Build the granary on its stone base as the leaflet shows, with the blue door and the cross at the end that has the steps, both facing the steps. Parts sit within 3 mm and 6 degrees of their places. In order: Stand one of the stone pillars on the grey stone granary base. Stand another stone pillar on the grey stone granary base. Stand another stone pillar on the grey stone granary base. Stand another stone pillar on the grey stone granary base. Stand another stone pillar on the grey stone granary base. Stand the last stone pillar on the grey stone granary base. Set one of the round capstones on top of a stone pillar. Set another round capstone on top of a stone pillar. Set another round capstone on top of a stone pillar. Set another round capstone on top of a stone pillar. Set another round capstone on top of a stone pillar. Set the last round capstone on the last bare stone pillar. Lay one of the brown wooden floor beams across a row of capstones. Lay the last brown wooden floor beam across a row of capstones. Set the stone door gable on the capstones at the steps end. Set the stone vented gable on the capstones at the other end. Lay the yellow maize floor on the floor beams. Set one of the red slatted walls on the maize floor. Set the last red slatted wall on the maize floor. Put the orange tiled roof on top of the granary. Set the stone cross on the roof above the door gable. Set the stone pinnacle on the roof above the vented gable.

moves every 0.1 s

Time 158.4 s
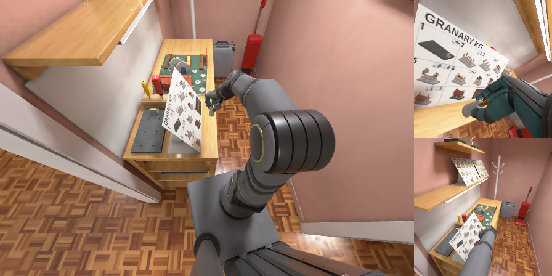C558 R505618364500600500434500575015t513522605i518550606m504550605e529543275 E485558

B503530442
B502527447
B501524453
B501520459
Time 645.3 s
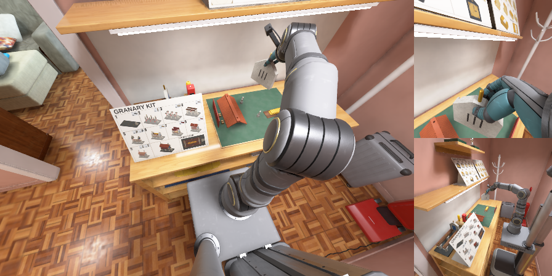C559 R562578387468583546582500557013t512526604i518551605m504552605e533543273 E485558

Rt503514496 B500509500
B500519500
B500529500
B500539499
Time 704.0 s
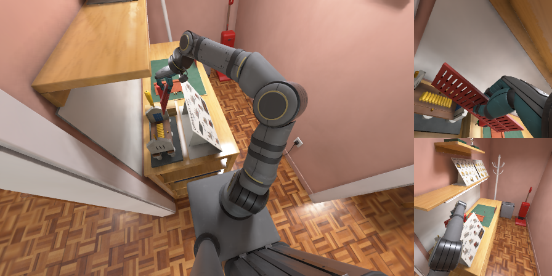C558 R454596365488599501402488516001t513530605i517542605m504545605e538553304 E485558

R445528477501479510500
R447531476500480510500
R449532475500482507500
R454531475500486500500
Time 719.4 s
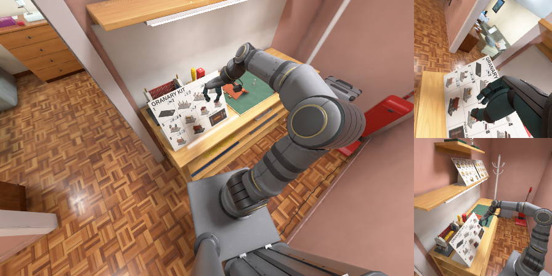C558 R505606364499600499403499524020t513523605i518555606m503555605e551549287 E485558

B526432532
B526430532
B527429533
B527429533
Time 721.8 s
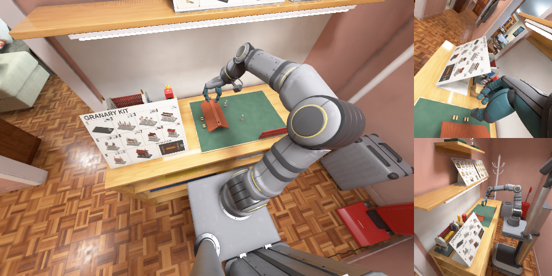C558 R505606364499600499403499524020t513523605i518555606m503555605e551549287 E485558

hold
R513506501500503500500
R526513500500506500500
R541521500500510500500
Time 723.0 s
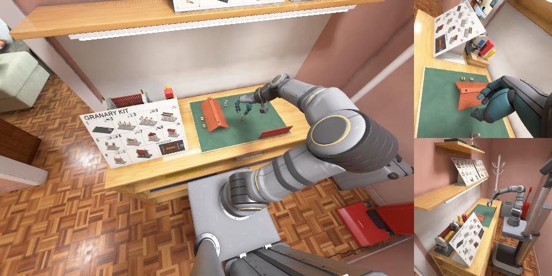C558 R541625364499600500420499560020t513523605i518555606m503555605e559550278 E485558

R563525499500524499500
R563523499500524499500
R564522500500523500500
R565520500500523499500
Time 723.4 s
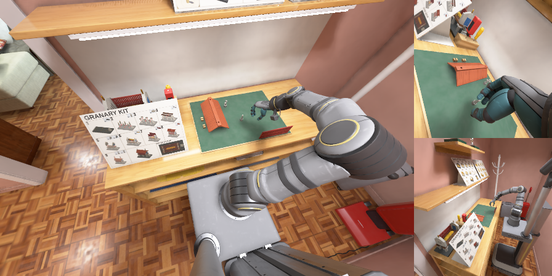C558 R564633364499600500441499581020t513523605i518555606m503555605e564553277 E485558

R566520500500522499500
R566520499500521499500
R564521499500520499500
R559522499500517499500
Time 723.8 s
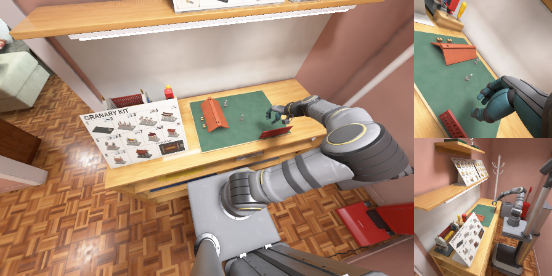C558 R585640364499600500461499592020t513523605i518555606m503555605e570557277 E485558

R551523500500514499500
R537524500500510499500
R524523500500507499500
R512520501
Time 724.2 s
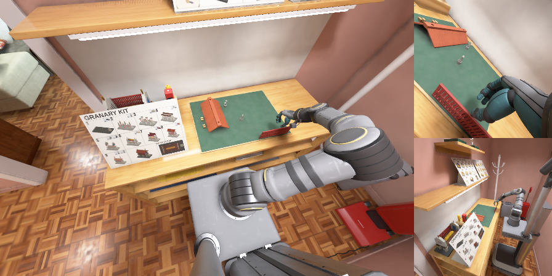C558 R598647364500600500474500596020t513523605i518555606m503555605e576563279 E485558

R505515501
R501509501500501500500
hold
R499502500
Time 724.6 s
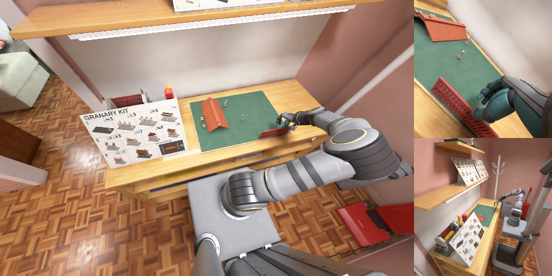C558 R600651364500600500476500597020t513523605i518555606m503555605e577565280 E485558

hold
R500501500
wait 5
R499500501
R498501502
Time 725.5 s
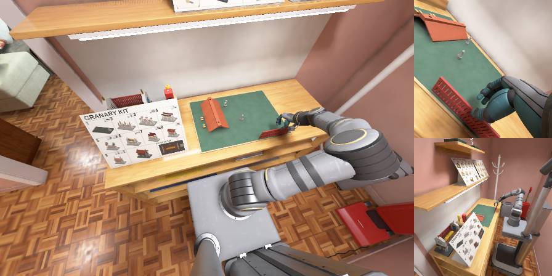C558 R600652364500600500476500597020t513523605i518555606m503555605e578565280 E485558

hold
hold
hold
hold
R500509500
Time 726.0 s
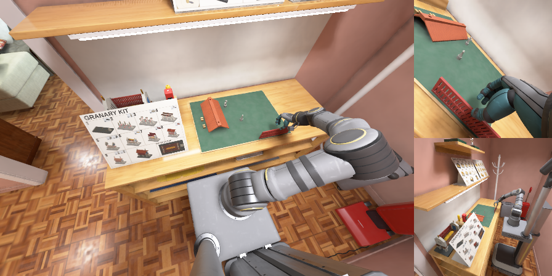C558 R599652364500600500476500597020t513523605i518555606m503555605e578565280 E485558

R501519500
R501529500
R501534500500501499500
R500532501
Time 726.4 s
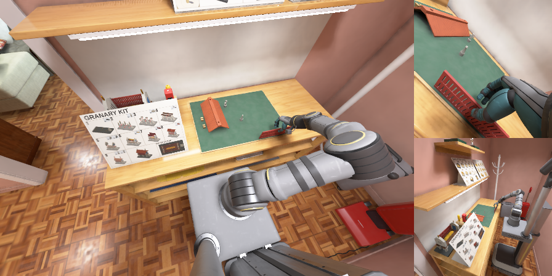C558 R600659364500600500476500597020t513523605i518555606m503555605e581569281 E485558

R500527500
R499517500
hold
hold
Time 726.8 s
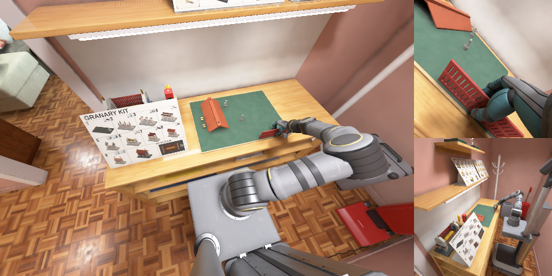C558 R600666364500600500476500597020t513523605i518555606m503555605e583572282 E485558

hold
hold
Rt500505500i500496500m500497500
Rt500507500i500494500m500494500
Ri500494500
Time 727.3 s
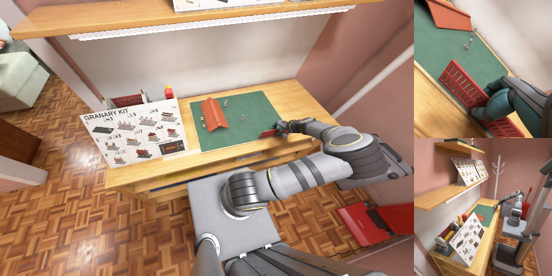C558 R600666364500600500477500597016t513525605i518554606m503554606e583572282 E485558

Rt500507500i500494500m500494500
R500500501t500506500i500494500m500494500
Rt500506500i500494500m500494500
R500498501t500504499i500495499
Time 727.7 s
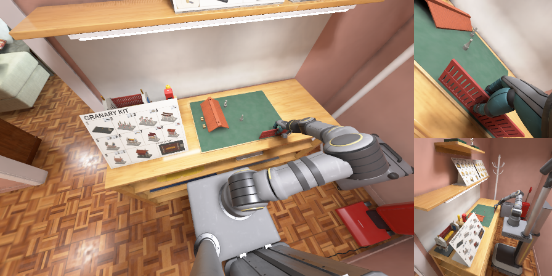C558 R600666364501600500477500597002t513531606i518546606m503546606e583572282 E485558

R500489500t500508497i499496498m501498498
R498478501t501514494i499494496m501497497
R491465504t501517493i499492496m501497497
R481456507500499500500t501515494i499491496
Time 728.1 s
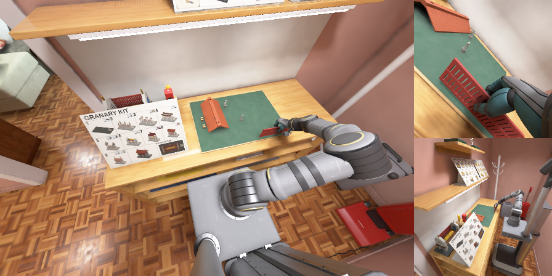C558 R599661364501600500477500597000t513533604i518546605m504547605e581569281 E485558

R469452511m500495498
R459451515t501513495
R452453517
R449454519
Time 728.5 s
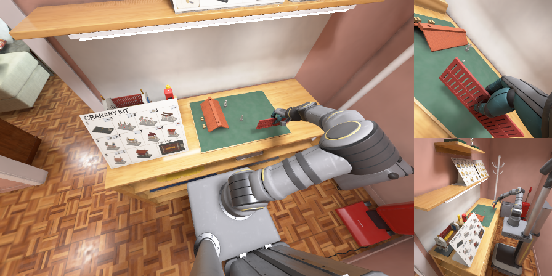C558 R588646368501600501476500597000t513534604i518546605m504547606e571559281 E485558

R448454519500499501500
R449453518
R450452518
R452450518
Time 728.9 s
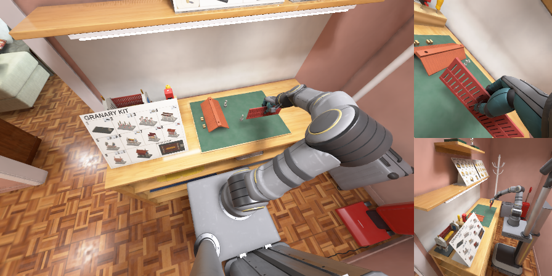C558 R572631374500600501475499597000t513534604i518546605m504547606e558551282 E485558

R454449517500499500500
R455447516
R457446516
R458445516
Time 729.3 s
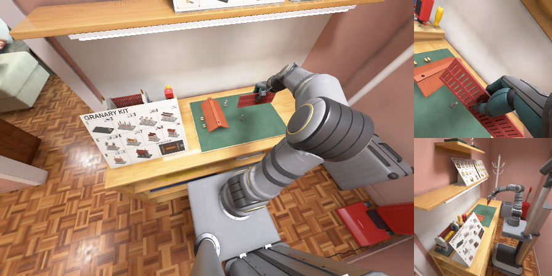C558 R558614379500600501475499597000t513534604i518546605m504547606e546546282 E485558

R459446515
R460447515500499501500
R464452513
R470460511
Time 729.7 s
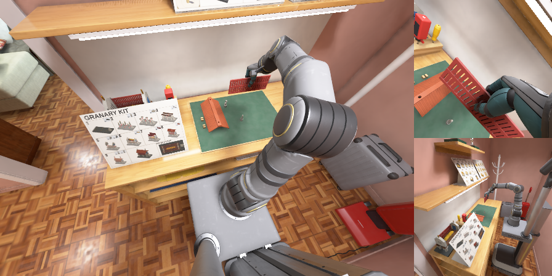C558 R545598383500600501474499597000t513534604i518546605m504547606e540545282 E485558

R480473507
hold
hold
hold
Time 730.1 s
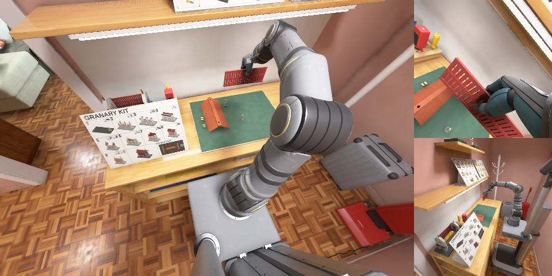C558 R540591385500600501474499597000t513534604i518546605m504547606e540545283 E485558

hold
hold
B500502500
B500508500
B500518500
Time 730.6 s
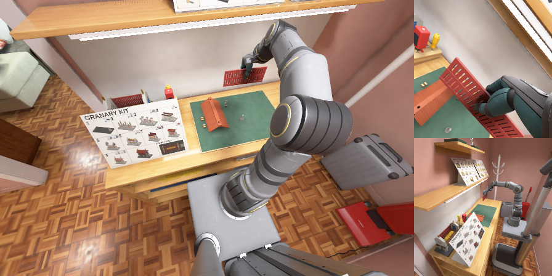C559 R540591385499600501474499596000t513534604i518546605m504547606e538545282 E485558

B500528500
R497499500 B500537501
Rm500494497 B500546501
B500553501
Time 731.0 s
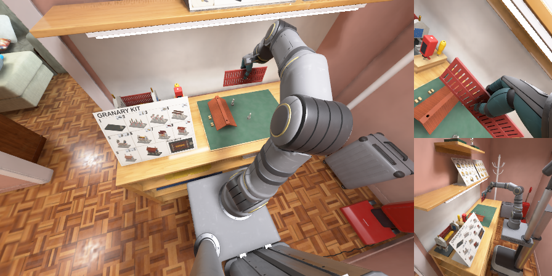C559 R540591385499600501474499596000t513534604i518546605m503547605e539545283 E485558

B500560500
B501565500
B501569501
B500571501
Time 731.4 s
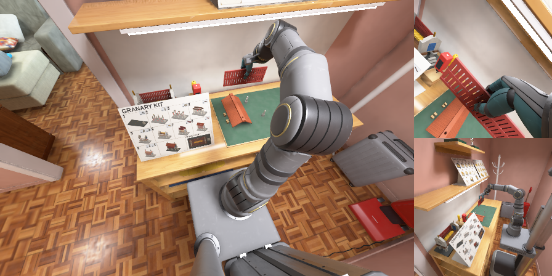C558 R540591385499600501474499596000t513534604i518546605m503546605e539545283 E485558

B500572501
B500572500
B500570501
B500567501
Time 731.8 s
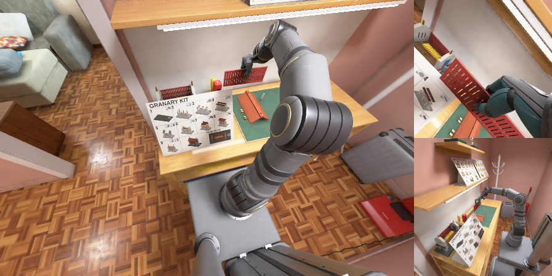C558 R540591385500600501474499596000t513534604i518546605m503546605e540545283 E485558

B500563501
B500557500
B500550500
B500543500
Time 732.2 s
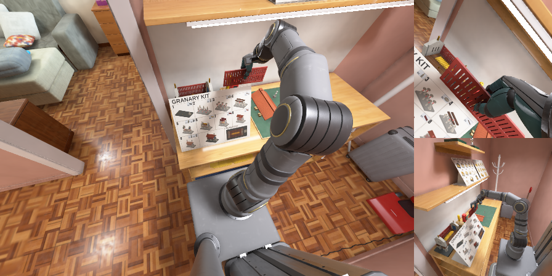C558 R540591385500600501474499596000t513534604i518546605m503546605e540545283 E485558

B500534501
B500525501
B500515500
hold
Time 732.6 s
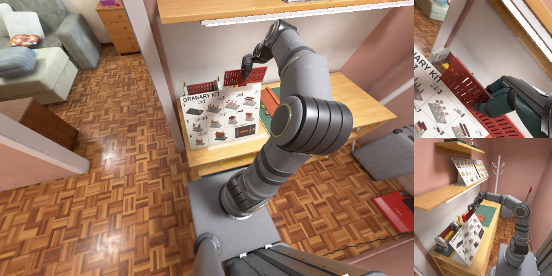C558 R541591385500600501474499596000t513534604i518546605m503546605e540545283 E485558

hold
hold
hold
hold
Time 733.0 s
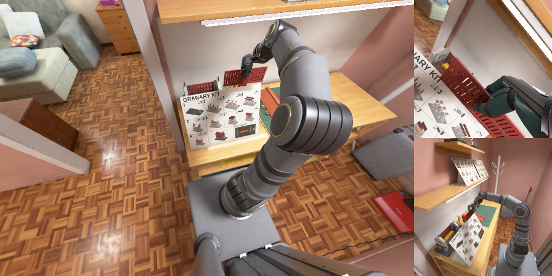C558 R540591385500600501474499596000t513534604i518546605m503546605e539545283 E485558

hold
R490501511501499500500
R478502522501498500500
R464506533502497500500
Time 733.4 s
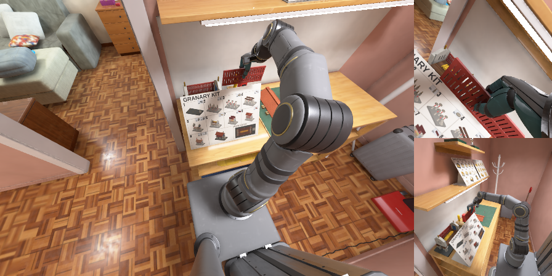C558 R538591387500600501473499596000t513534604i518546605m503546605e541546285 E485558

R456511538502497500500
R450517538503498500500
R447522536503498500500
R445528531503499500500
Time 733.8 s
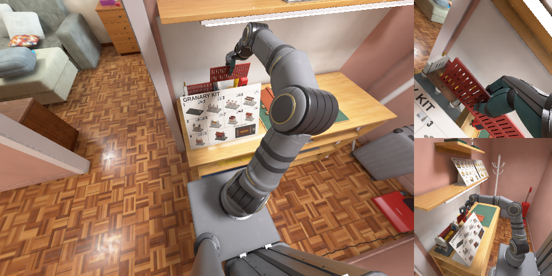C559 R523595399500600503470497595000t513534604i518546605m503546605e544550296 E485558

R445532527
R446536523502500500500
R448538521502501500500
R451540519503501500500
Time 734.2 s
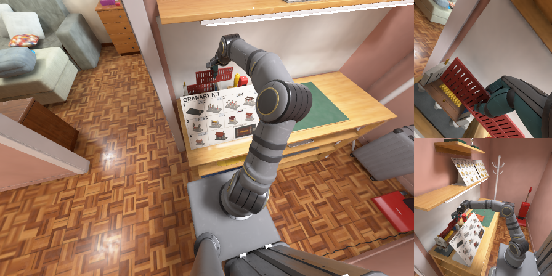C559 R506606407500600505470495595000t513534604i518546605m503546605e540554306 E485558

R456540516
R467536512
R478531508
R489524504
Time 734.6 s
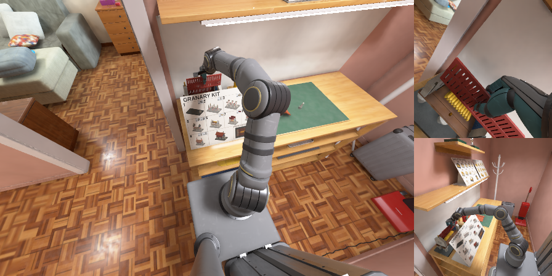C559 R494618411500600506471494595000t513534604i518546605m503546605e534559313 E485558

R495516502
R498510501
R500505500
hold
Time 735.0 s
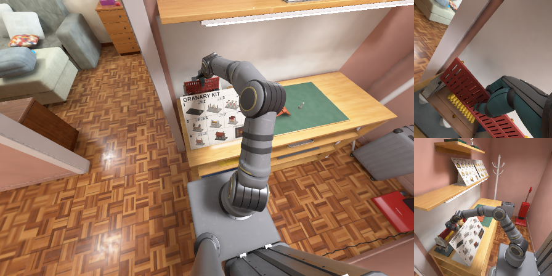C559 R493623412500600507471494595000t513534604i518546605m503546605e533560314 E485558

R501501500
hold
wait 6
R501499499
hold
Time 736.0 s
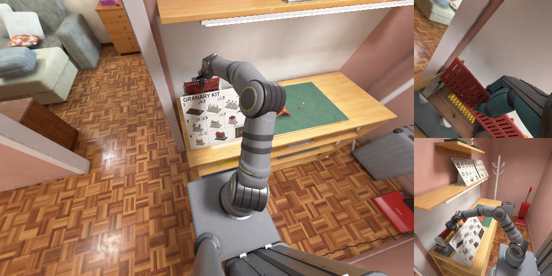C559 R493623412500600507471493595000t513534604i518546605m503546605e533560314 E485558

hold
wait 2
R501500501499501499500
R502501501497501497500
R503502501496501495500
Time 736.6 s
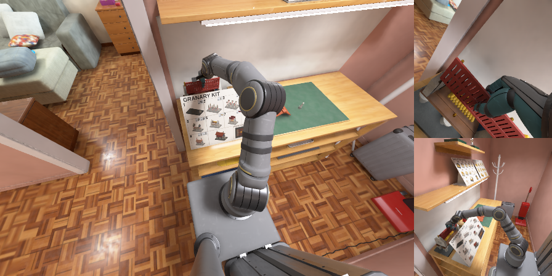C559 R493623412501600506471495596000t513534604i518546605m503546605e533560314 E485558

R503502500496501494500
R502503500
R501504500
R501504501499501499500
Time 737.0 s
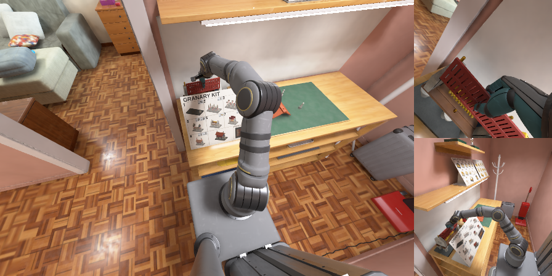C559 R494624412506600502472499596000t513534604i518546605m503546605e531561315 E485558

R501502502500502499500
R500501502500503500500
R499500502
R500501502500502500500
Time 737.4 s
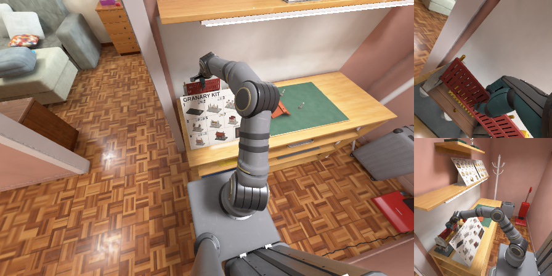C559 R494625412506600502474500596000t513534604i518546605m503546605e530562316 E485558

R500501501500501499500
R500502500500500499500
R498503499500499498500
R497503498
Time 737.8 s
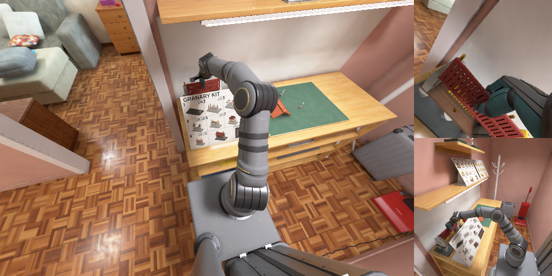C559 R494625412507600502475500597000t513534604i518546605m503546605e530562316 E485558

R497503498
R499504499500499501500
R500504500500499503500
R501503501
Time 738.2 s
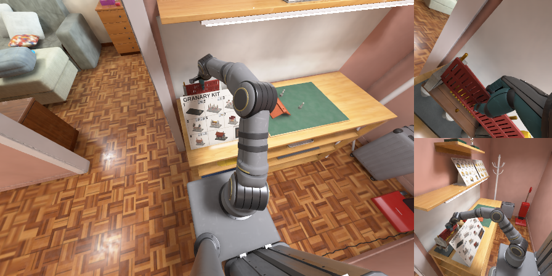C559 R493627412507600502474500596000t513534604i518546605m503546605e530562316 E485558

R500502502500498502500
R500501502500497501500
R500500503500496500500t500512496
R501501502
